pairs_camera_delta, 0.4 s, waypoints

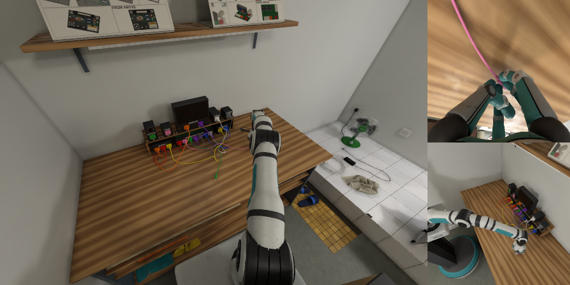R 283 25 1147, 10 72 69, 99 -15 1, 23, tips 0 28 100, 13 -4 147, 11 12 147, -9 11 147, -13 -5 147. Base. Camera 835, 0 -73 -68

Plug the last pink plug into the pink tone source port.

position x=-51 y=+13 z=-61 rotation rx=+0.0 ry=-18.3 rz=-17.1 grip=-15 thumb thumb_x=+0 thumb_y=+0 thumb_z=+0 index index_x=+0 index_y=-1 index_z=+0 middle middle_x=-8 middle_y=+0 middle_z=-3 ring ring_x=+8 ring_y=-2 ring_z=-3 little little_x=+0 little_y=+0 little_z=+0 | base forward=+0 left=+0 turn_left=+0.0
